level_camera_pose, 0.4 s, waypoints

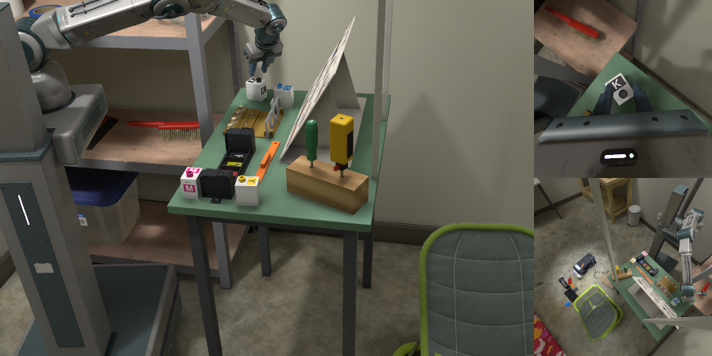R -75 758 1796, -25 87 43, 87 0 49, 34. Base. Camera 856, -3 54 84, 100 6 0
R481690699475587543587500549034 B500500500

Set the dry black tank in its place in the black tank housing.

R481695699475587544587500549034
